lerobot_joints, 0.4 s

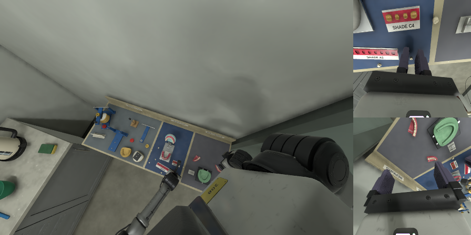R joints -65 10 0 140 4 -74 8, 20 -260 223, 0 0 -100, 0 100 0, 94. L joints 7 22 -83 90 9 -59 4, 152 28 28, 4 -17 -98, -97 -24 0, 17. Torso joints 688. Base. Camera 202 -36 961, 27 -23 -94, -65 -76 0
{"right_j1.pos": -65.4, "right_j2.pos": 9.8, "right_j3.pos": 0.2, "right_j4.pos": 139.8, "right_j5.pos": 4.4, "right_j6.pos": -74.2, "right_j7.pos": 7.6, "right_grip.pos": 100, "left_j1.pos": 7.1, "left_j2.pos": 22.1, "left_j3.pos": -83.2, "left_j4.pos": 90.4, "left_j5.pos": 9.3, "left_j6.pos": -59.5, "left_j7.pos": 4.4, "left_grip.pos": 19, "t1.pos": 688.4, "forward.pos": 0.0, "left.pos": 0.0, "turn_left.pos": 0.0}

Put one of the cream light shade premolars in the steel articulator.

{"right_j1.pos": -65.4, "right_j2.pos": 9.8, "right_j3.pos": 0.2, "right_j4.pos": 139.8, "right_j5.pos": 4.4, "right_j6.pos": -74.2, "right_j7.pos": 7.6, "right_grip.pos": 100, "left_j1.pos": 6.0, "left_j2.pos": 21.3, "left_j3.pos": -82.1, "left_j4.pos": 88.1, "left_j5.pos": 8.3, "left_j6.pos": -57.9, "left_j7.pos": 6.6, "left_grip.pos": 19, "t1.pos": 688.4, "forward.pos": -0.1, "left.pos": 0.0, "turn_left.pos": 0.0}
